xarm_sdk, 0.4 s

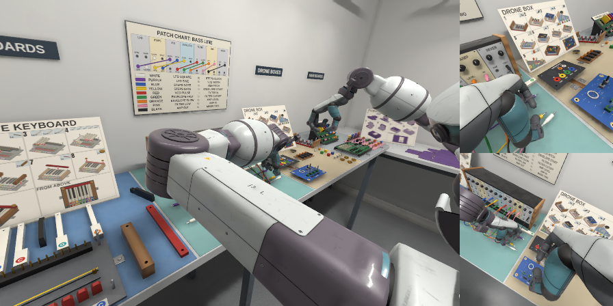R 623 -441 234, -22 16 -96, 97 10 -21, 8, tips 24 38 133, 26 78 135, 9 54 93. L 737 -286 31, -15 -31 -94, -94 33 4, 8, tips 24 -38 133, 26 -79 136, 8 -54 93. Base. Camera 226 441 450, 70 -62 -36, -64 -76 7
right.set_servo_cartesian([623.5, -440.9, 233.7, -167.7, -10.2, 93.7])
right.set_gripper_position(57)
right.move_thumb(23.8, 38.1, 132.9)
right.move_index(26.2, 78.4, 135.2)
right.move_middle(8.8, 54.5, 92.9)
left.set_servo_cartesian([736.7, -285.7, 30.8, 177.6, -19.8, -108.6])
left.set_gripper_position(57)
left.move_thumb(23.8, -38.0, 132.9)
left.move_index(26.1, -78.6, 135.6)
left.move_middle(8.3, -54.3, 92.8)
base.move(0.0, 0.0, 0.0)

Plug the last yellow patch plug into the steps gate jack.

right.set_servo_cartesian([623.7, -441.0, 233.7, -167.7, -10.2, 93.7])
right.set_gripper_position(53)
right.move_thumb(23.6, 38.0, 133.0)
right.move_index(26.3, 78.7, 135.0)
right.move_middle(8.8, 53.8, 92.3)
left.set_servo_cartesian([736.5, -285.8, 5.5, 177.5, -19.9, -108.8])
left.set_gripper_position(54)
left.move_thumb(23.9, -37.9, 132.9)
left.move_index(26.1, -78.3, 135.5)
left.move_middle(8.3, -54.3, 92.9)
base.move(-0.1, 0.0, 0.0)
